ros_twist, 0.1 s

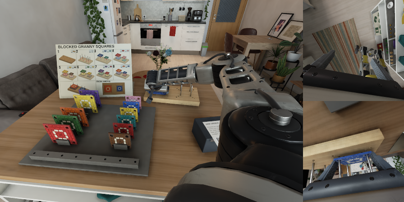R 478 -649 46, 32 -64 -70, 89 45 0, 97. L 290 330 241, 0 0 -100, 0 -100 0, 110. Base. Head -53 34. Camera 93 -71 448, 49 -66 -56, -80 -60 0

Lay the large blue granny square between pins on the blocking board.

right_twist: {linear: {x: -0.005, y: -0.004, z: -0.005}, angular: {x: 0.00, y: 0.00, z: 0.00}}
right_gripper: {position: 0.087}
left_twist: {linear: {x: 0.000, y: 0.000, z: 0.000}, angular: {x: 0.00, y: 0.00, z: 0.00}}
left_gripper: {position: 0.110}
cmd_vel: {linear: {x: 0.000, y: 0.000}, angular: {z: 0.00}}
head: {pan: 0.00, tilt: 0.00}
